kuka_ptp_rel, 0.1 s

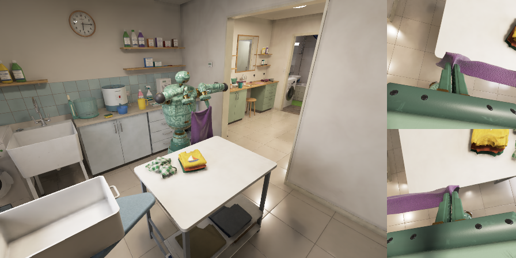R joints 115 35 -80 137 127 -124 -36, 392 -114 1127, 50 -1 -86, -1 -100 1, 4. L joints 114 34 -79 137 127 -124 -36, 392 108 1128, 51 -1 -86, 0 -100 1, 4. Torso joints 318. Base. Camera 1679 -1094 1637, -72 56 -40, 62 78 -2

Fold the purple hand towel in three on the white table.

R: PTP_REL {A1 -2.85, A2 0.27, A3 -0.89, A4 0.50, A5 -3.30, A6 0.48, A7 -0.24}
R: GRIP(3.7)
L: PTP_REL {A1 -2.54, A2 0.10, A3 -1.29, A4 0.95, A5 -3.48, A6 0.29, A7 0.40}
L: GRIP(3.5)
